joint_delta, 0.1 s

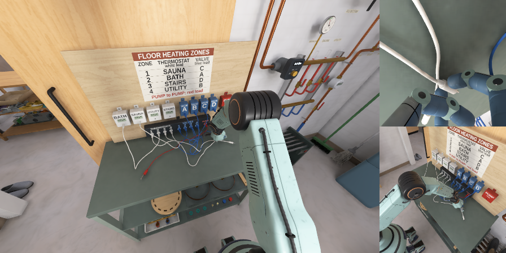R joints 11 41 94 -39 21 68, 587 -184 14, 30 -31 -90, 64 -64 43, 20, tips 0 28 101, 15 8 135, -9 3 135. Torso joints 277. Base. Camera 53 186 684, 72 -21 -66, -28 -96 0

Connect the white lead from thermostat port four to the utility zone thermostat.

R504465551477486522485t500500500i497500499m503499498 B500500500
